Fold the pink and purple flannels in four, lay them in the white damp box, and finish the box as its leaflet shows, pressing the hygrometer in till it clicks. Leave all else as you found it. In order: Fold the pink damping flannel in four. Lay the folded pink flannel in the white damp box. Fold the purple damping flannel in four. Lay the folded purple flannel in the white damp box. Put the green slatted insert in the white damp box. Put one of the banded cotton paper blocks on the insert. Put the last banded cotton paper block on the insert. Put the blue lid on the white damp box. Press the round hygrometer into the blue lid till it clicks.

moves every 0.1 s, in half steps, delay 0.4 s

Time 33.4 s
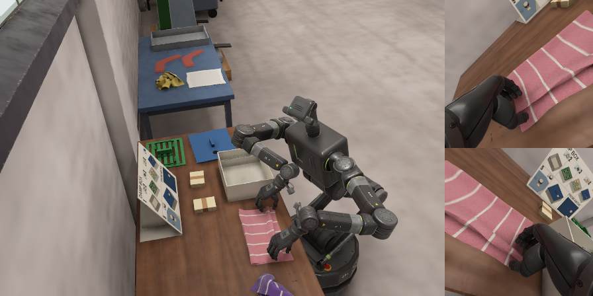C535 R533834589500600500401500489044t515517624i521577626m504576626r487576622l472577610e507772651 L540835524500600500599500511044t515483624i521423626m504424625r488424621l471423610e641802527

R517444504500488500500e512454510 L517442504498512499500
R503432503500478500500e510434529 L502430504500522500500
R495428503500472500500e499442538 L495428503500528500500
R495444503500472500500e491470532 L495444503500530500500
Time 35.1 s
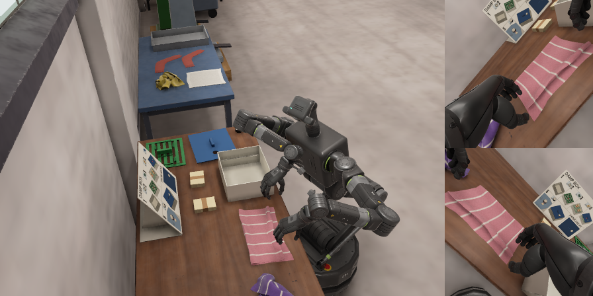C535 R539814590500600500407500464044t515517625i521576626m504577626r487577622l472579609e511754659 L546814525500600500599500486044t515483625i521423626m504424625r487423621l472421609e639798527

R471548494500522503500t500502500i500498500m500499500e496538473 L473548501499470504500t500499500i500502500m500501500
R473554495499522504500t500508498i500495499m500497499e486556473 L476556501499470504500t500493499i500504500m500502500
R479556498499518504500t499497500i500501500m500499500e488554474 L480554502500474503500t499504501i500499501
R487552500499512502500t500497500m500499500e490550481 L487550502500484503500
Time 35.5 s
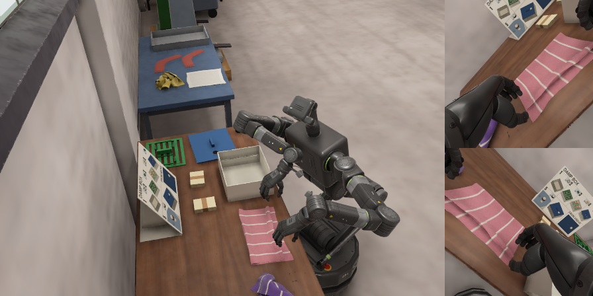C535 R537818589500600500405500470039t515520625i521573626m504575626r487574622l472576609e511756658 L544818525500600499600500494038t515479624i521427625m504425625r487426621l472424609e640799527

R493546502e486554486 L495546503
R497536503500502500500 L499534502
R500524503 L502522501500498500500
L502508501
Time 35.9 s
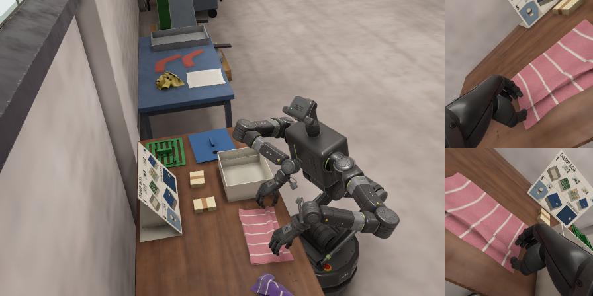C535 R532829588497600500401497483031t515525623i521570625m504573625r487573622l472575609e509765653 L540829524498600500599502514032t515476624i521429625m504427625r487427621l472425609e640801527

R503502503
hold
hold
hold
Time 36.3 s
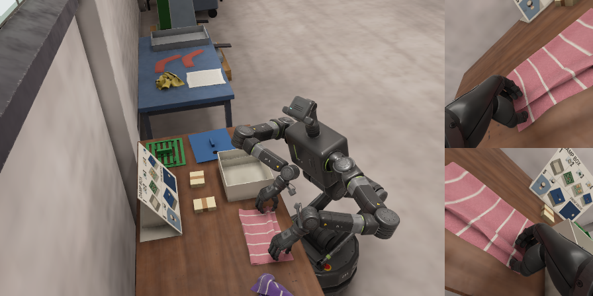C535 R531836588497600500401497485036t515522624i521572625m504573625r487573622l472575609e507772651 L539836524497600500599503516036t515479624i521428626m504427625r487427621l472425609e641803527

Rt500504500i500496500m500495500r500494500l500494500 Lt500494500i500506500m500504500r500505500l501505500
hold
Ri500496500m500495500r500494500l500494500 Li500506500m500505500r500505500l500505500
Rt500503500i500496500m500495500r500494500l500495500 Lt500495500i500506500m500505500r500505500l500505500
Ri500496500m500495500r500494500l500495500 Lt500495500i500506500r500505500l500505500
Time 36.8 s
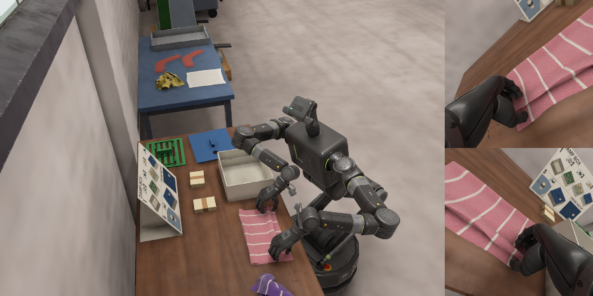C535 R531836588497600500401497485034t515522624i521571625m504572625r487572622l472574609e507773651 L539836524497600500599503516034t515478625i521429626m504428625r487428621l472426609e641803527

Rt500503500i500496500m500495500r500494500l500495500 Li500506500m500505500r500505500l500505500
Rt499503500i500496500m500495500r500494500l500495500 Lt500496500i500506500m500505500r500505500l500505500
Rt499503500i500496500m500495500r500494500l500495500 Lt500495500i500506500m500505500r500505500l500505500
Rt500503500i500496500m500495500r500494499l501495500 Lt500495500i500507500m500505500r500505500l500505500
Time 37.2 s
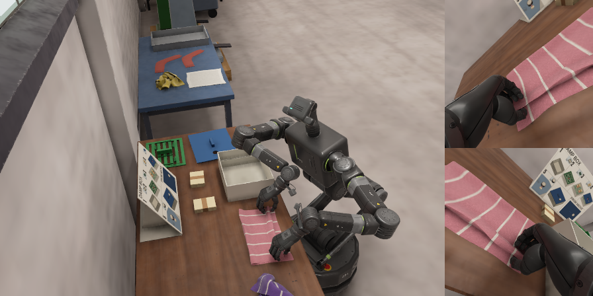C535 R531836588497600500401497485024t516526624i521565625m504565625r487563622l472566609e507773651 L539836524497600500599503516020t515471625i521437626m504434625r487435622l472433609e641803527

Rt500504500i500496500m500495500r500494499l501495500 L500498503t500495500i500507499m500505500r500505500l500505500
Rt500504500i500496500m500495500r500494500l500495500 Lt500495500i500507499m500505500r500505500l500505500
Rt500504500i500495500m500495500r500495500l500495500 Lt500495500i500506499m500505500r500505500l500505500
Rt500504500i500495500m500495500r500495500l500495500 Lt500494500i500505499m500505500r500505500l500505500
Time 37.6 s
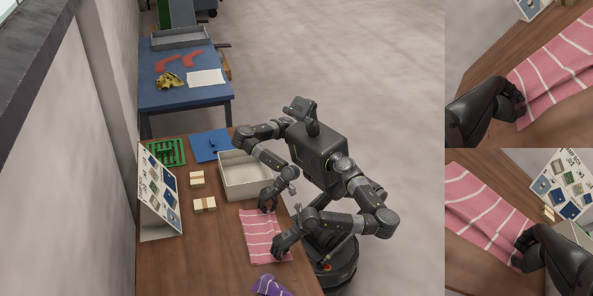C535 R531836588497600500401497485016t515529624i521561625m504559625r487557622l472561609e507773651 L539836524497600500599503516009t515466625i521444626m504440625r487441622l472439609e641803527

Rt500504500i500495500m500495500r500496500l500495500 Lt500492499m500505500r500505500l500505500
Rt500504500i500495500m500495500l500495500 Lt500491499m500506500r500505500l500505500
Rt500505501i500495500m500495500 Lt500495498m500507499r500504500
Rt500505500i500495499 Lt501491497i499504499m500503498
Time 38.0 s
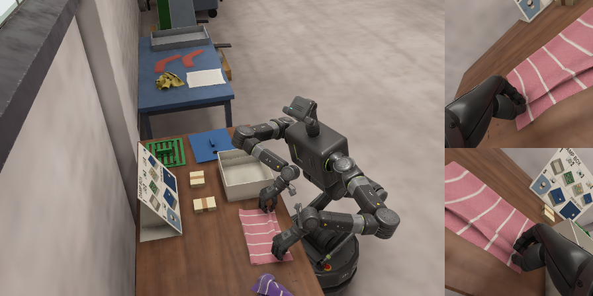C535 R531836588497600500401497485005t515534624i521555625m504552625r487549622l472554609e507773651 L539836524497600500599503516000t515463626i521451625m504446626r487447622l472446609e641803527

Rt500507500i500495499 Lt501482494i499508497m500505497
Rt500508499 Lt502475491i498511495m501506496
Rt501512496i499494498m500496498 Lt503474490i498511495m501507496
Rt502520492i498490496m501494496
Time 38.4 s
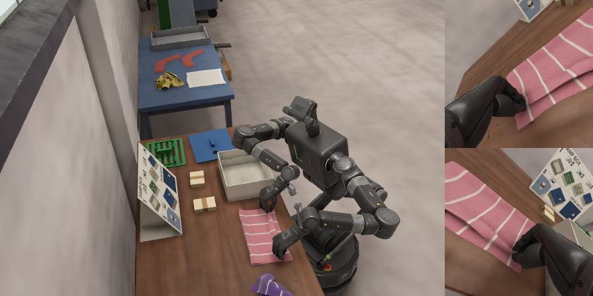C535 R531836588497600500401497485000t515536625i521551626m504548626r487547622l472549609e507773651 L539836524497600500599503516000t515463626i521452625m504448627r487452622l472450609e641803527

Rt502526490i498487495m501493496 Lt505478491
hold
hold
R500494503t503525490 L502492504
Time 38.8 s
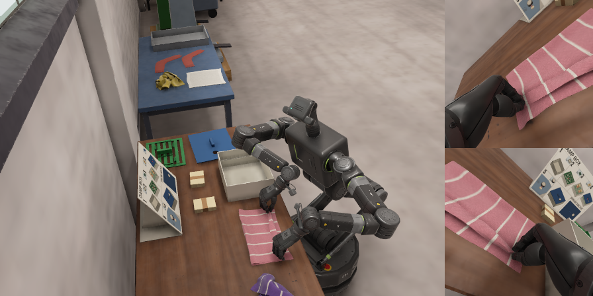C535 R531836588497600500401497485000t515537626i521551626m503548626r487547622l472549609e507773651 L539836524497600500599503516000t511457624i518451625m504450625r487453622l472451609e641803527

R500488503 L505486504498502499500
R500480503500500497500 L509478505500502497500
R500472503 L513472506
R500472503500500497500 L515472504500500497500
R503476503 L512476505500500497500
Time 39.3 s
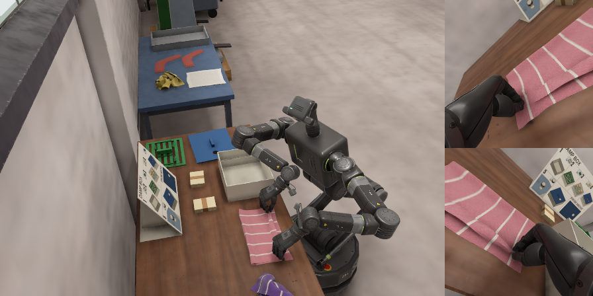C535 R531836588497600500401497485000t515538626i521551626m504548626r487547622l472549609e507773651 L539836524497600500599503516000t511457624i517451625m504450625r487453622l472451609e641803527

R503484503500500497500 L507482504500500497500t504496499i504500500m500501500r500496500l501497500
R500490503 Lt504499499i504499500m499500500
Lt503499499i503499500r500497500l500497500
Lt502497499
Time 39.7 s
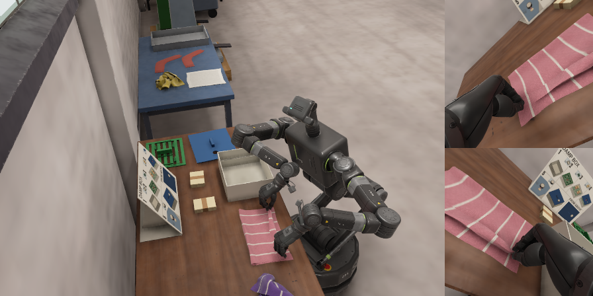C535 R531831588499600500401499485000t515538626i521551626m504548626r487547622l472549609e507770652 L542831525499600499599501515000t511457624i517451625m504450625r487453622l472451609e642801527

R502498501 Lt502495498i500501499m501501499
R502496501 L502496504m501501500
R504490501 L502488510500504500500t501502500i500496501m500495501r500494501l499494501
R504480501 L501478517500510500500t501515501i501484502m500484501r500484501l499488501
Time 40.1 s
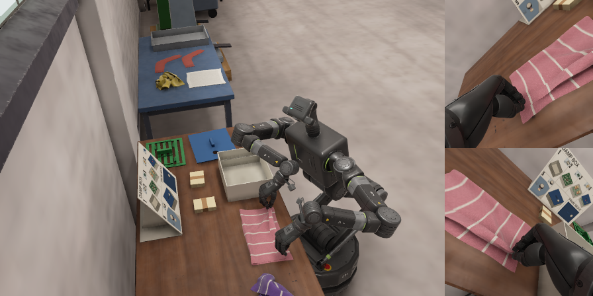C535 R531830588500600500401500485000t515538626i521551626m504548626r487547622l472549609e507770652 L542830525500600500599500515000t513459624i521449625m503449625r487449622l473448609e642801527

R507470501 L499468526500514500500t501523501i501479501m500480500r500479500l500480500
R508466499 L500464531500516500500i500481499m501483499r501486499l501483499
R508470499502500501500 L501468527500516500500m500490499r500490499l501489499
R506478500 L502476520500514500500l501494499
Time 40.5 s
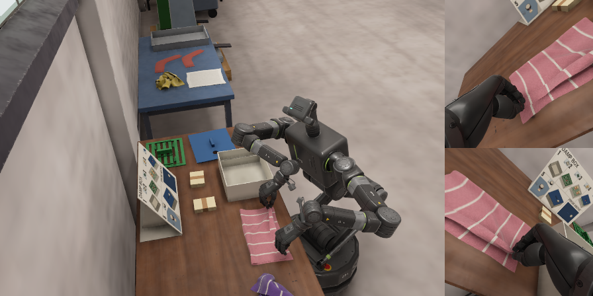C535 R532829588500600500401500485000t515538626i521551626m504548626r487547622l472549609e507770652 L543829526500600500599500513000t514459624i521447626m504447626r487446622l472444610e642801527

R503484500 L501486511i499499500
R502490501 L501490508
Re507488501
hold
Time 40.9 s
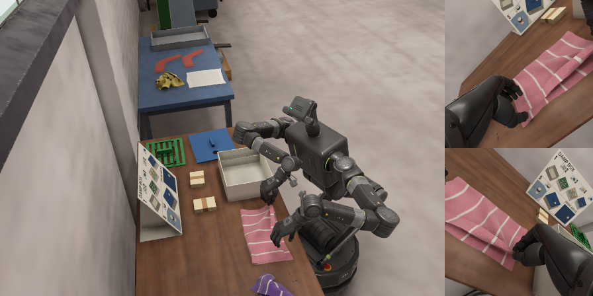C535 R533823587500600500401500485000t515538626i521551626m504548626r487547622l472549609e508767652 L542823531500600500600500502039t515480625i522426625m504427625r488427622l472425609e640800527

Re506486502
hold
hold
L500498503
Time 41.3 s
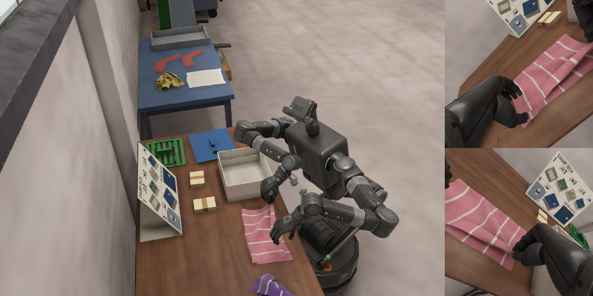C535 R533822587500600501401500485000t515538626i521551626m504548626r487547622l472549609e510765652 L543822532500600500600500500040t515481625i521425625m504426625r487425622l473423609e639800527

hold
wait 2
L502496504
hold
hold
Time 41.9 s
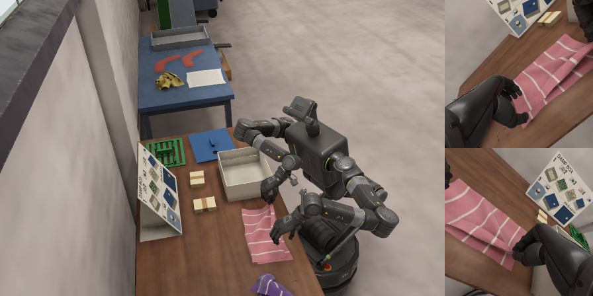C535 R533822587500600501401500485000t515538626i521551626m504548626r487547622l472549609e510764652 L543822532500600500600500500040t515481625i521425625m504426625r487425622l473423609e639800527

hold
R502494501500496500500 L501502511501502508500t501496499i500501500r500502500l500503500
R502492501498492499500 L502506523501504517500t501490498i500504499m500502499
R502488501497488500500 L503510531502506525500t500497500i500501500m501500500
R502488501499486502500 L503512537501506533500t500492499i500504500m500502500
R500488500500486500500 L503516539502506535500t500504501i500500501m500501501
R500488500500486500500 L503516539503508534500
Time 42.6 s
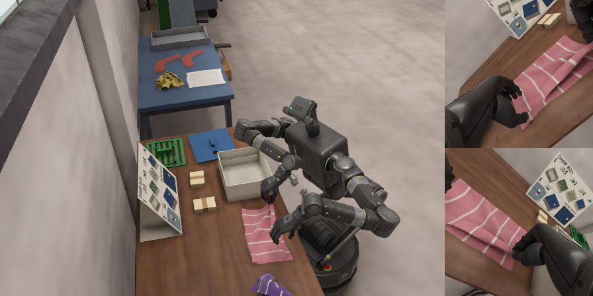C535 R533821587500600500402500482000t515538626i521551626m504548626r487547622l472549609e510764653 L542822534495600500600505499036t515477624i521427625m504426625r487427622l473425609e643800528

R500488500498486499500 L502516538503508531500i500499500
R499488502498486499500 L502518535501506530500
R499492502 L500522528502504523500
R500494503500494500500 L496524520501504514500
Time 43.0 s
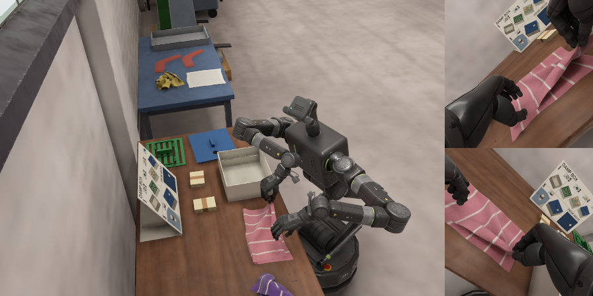C535 R534820586500600500403500474000t515538626i521551626m504548626r487547622l472549609e509763654 L542825540475597502597525495031t515475624i521428626m504428625r487427622l473426609e652799531

L493524512
L489520509
L489512507
L490506505
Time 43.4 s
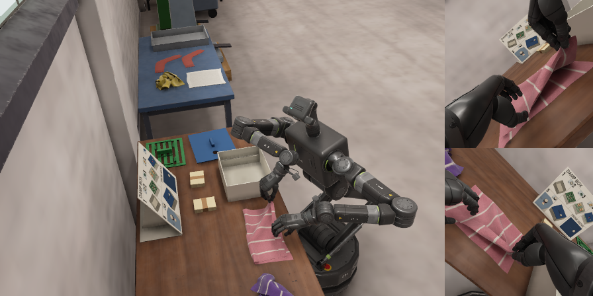C535 R533818586500600500406500467000t515538626i521551626m504548626r487547622l472549609e507763656 L541829546458591504590542492035t515478625i521428625m504428626r487427622l473426609e661796534

L493500502
R502498501 L497498503
hold
hold
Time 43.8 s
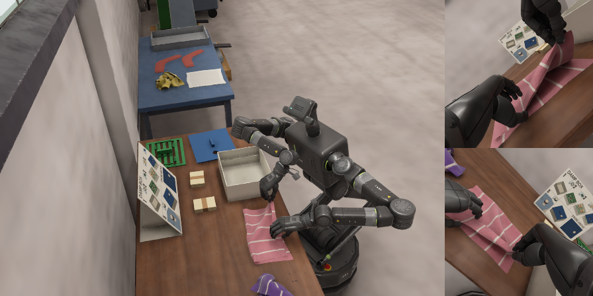C535 R533818586500600500406500465000t515538626i521551626m504548626r487547622l472549609e507763657 L539834547457590505590543491035t515478625i521428625m504428626r487427622l473426609e659797533

L500498503
L498498512
L497496526500498500500
L497496531
L499496520
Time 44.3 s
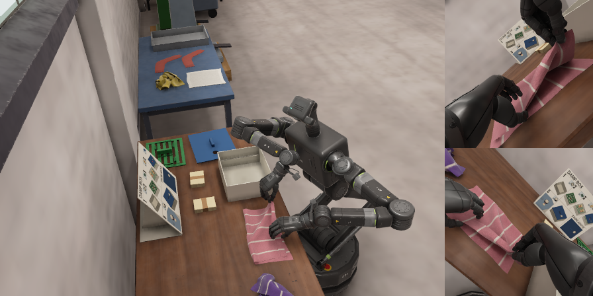C535 R534818586500600500406500465000t515538626i521551626m504548626r487547622l472549609e507763656 L539834547457590505590543491035t515478625i521428625m504428625r487427622l473426609e658798533

hold
hold
Lt500497500i500503500m500503500r500503500l500503500
Lt500494500i500505500m500505500r500505500l500505500
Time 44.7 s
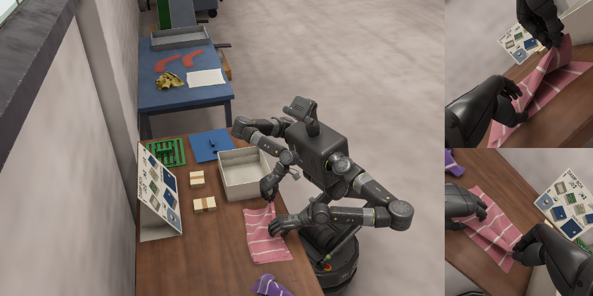C535 R533818586500600500406500465000t515538626i521551626m504548626r487547622l472549609e507763656 L538833551457590504590543492035t515478625i521428625m504428626r487427622l473426609e657798533

Li500505500m500505500r500505500l500505500
Lt500495500i500505500m500506500r500505500l500505500
Lt500495500i500505500m500506500r500505500l500505500
Li500505500m500506500r500505500l500505500
Lt500496500i500506500m500506500r500505500l500505500
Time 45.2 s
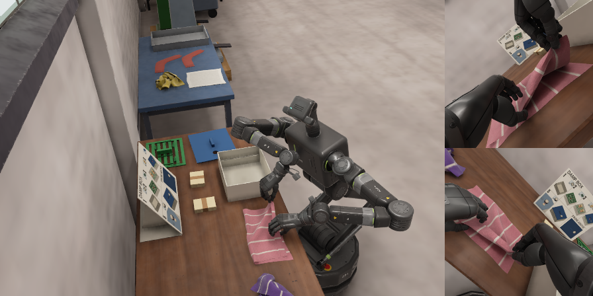C535 R534818586500600500406500465000t515538626i521551626m504548626r487547622l472549609e507763656 L538833551457590504590543492026t515474625i521432625m504432626r487432622l473430609e657798533

Lt500495500i500506500m500506500r500505500l500504500
Li500506500m500506500r500505500l500504500
Lt499495500i500506500m500506500r500505500l500504500
Lt499495500i500506500m500506500r500505500l500504500
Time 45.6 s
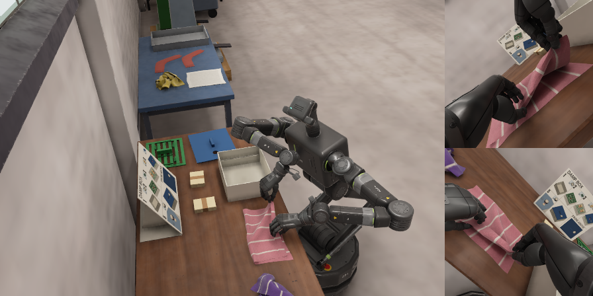C535 R534818586500600500406500465000t515538626i521551626m504548626r487547622l472549609e507763656 L538833551457590504590543492015t515469625i521438626m504439626r487438622l472436609e657798533

Lt500495500i500506500m500506500r500505500l500504500
Lt500494500i500507499m500506500r500505500l500505500
Lt500494500i500507498m500505499r500506500l500505500
Lt500492499r500506500l500505500
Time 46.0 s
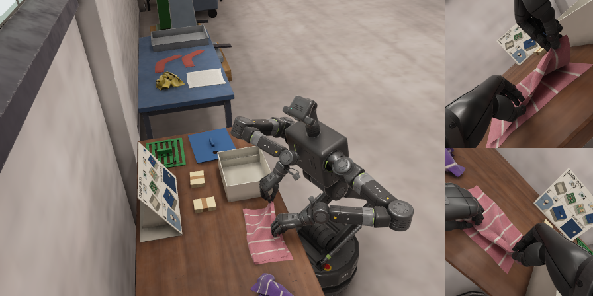C535 R534818586500600500406500465000t515538626i521551626m504548626r487547622l472549609e507763656 L538833551457590504590543492002t515463625i521445626m504447626r487444622l472441609e657798533

Lt501492497l501506500
Lt501484494i499510496m501506497
Lt502477490i498514494m501508496
Lt502475490i498515494
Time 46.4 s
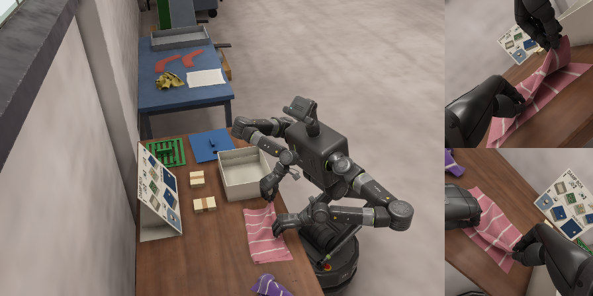C535 R533818586500600500406500466000t515538626i521551626m504548626r487547622l472549609e507763656 L538833551457590504590543492000t515462626i522448626m504451627r487451622l472447609e657798533

hold
R500500503
R500508506 L502494501m501507496
R502518507 L506490500
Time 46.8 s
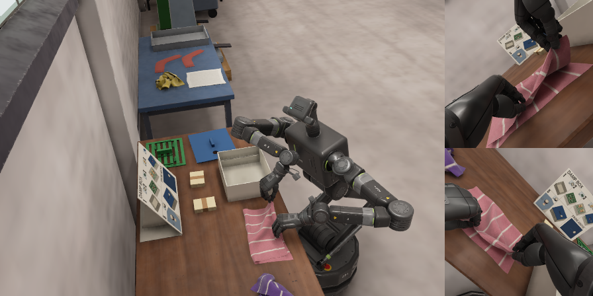C535 R534818586500600500406500466000t515538626i521551626m504548626r487547622l472549609e507763656 L538833551457590504590543492000t515461625i522448626m504452626r487453622l473451609e657798533

R502530510 L510486498
R502538510 L510484498
R504534508 L510484498
R502528507 L507488498499502502500
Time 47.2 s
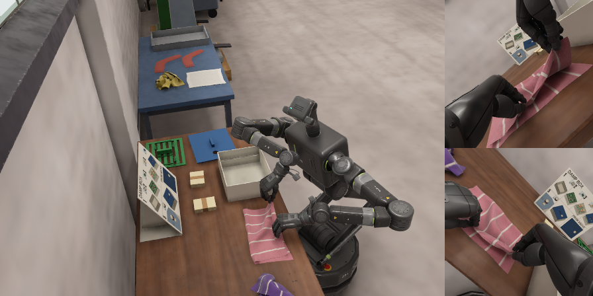C535 R534820586500600500406500465000t515538626i521551626m504548626r487547622l472549609e507764656 L539833551457590504590543492000t515461625i524450626m504452626r487453622l473451609e658798533

L506492500
R502504504
hold
hold
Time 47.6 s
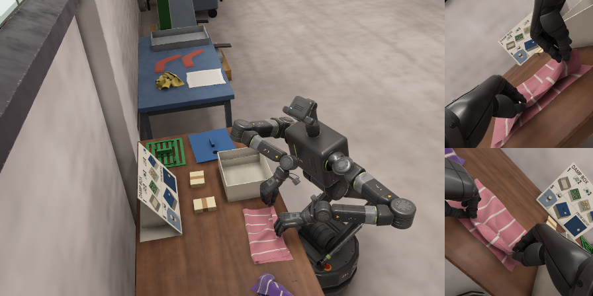C535 R534826587500600500406500466000t515538626i521551626m504548626r487547622l472549609e506767656 L540830550457590504590543492000t515461625i524450626m504452626r487453622l473451609e659797534

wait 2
R502504504 L503502503
R502512504 L506506502
R503522505 L509512502
R505526507 L512514502501498498500
R505524507 L512514502
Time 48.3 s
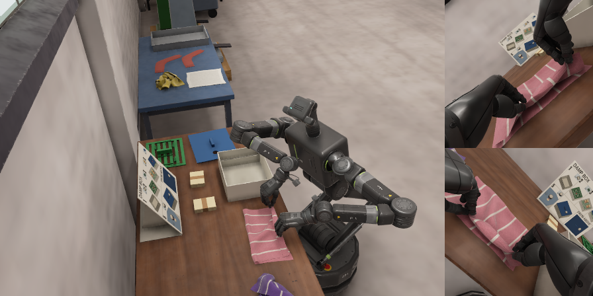C535 R534828588500600500406500465000t515538626i521551626m504548626r487547622l472549609e505768655 L541830550456590504589544491000t515461625i524450626m504452626r487453622l473451609e660796534

R503516505500502503500 L509510502
R502508507 L504504501
R500502506
hold
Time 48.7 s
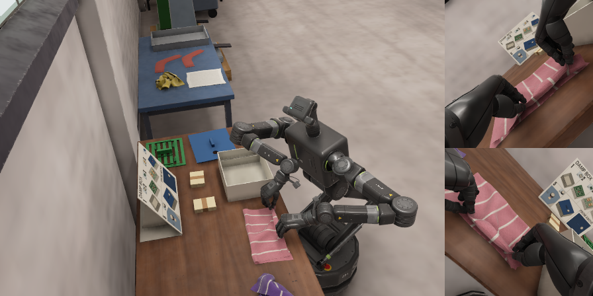C535 R535832588500600500406500465000t515538626i521551626m504548626r487547622l472549609e505770654 L542833550457590504590544491000t515461625i524450626m504452626r487453622l473451609e662795535

hold
R502498504t502521492i499490496m501496497r500503500l499502501 L502498501t501480492i496510496m500504497r500498500l499497501
R505498504t501505497i500504500m500509500r499513501l498510502 L504498501t500496497i498497500m500491500r499487501l497490502
R507498504t500486499i501520501m500526502r499522501l499522501 L509498502t500515499i499479501m500481500r499477501l498479501
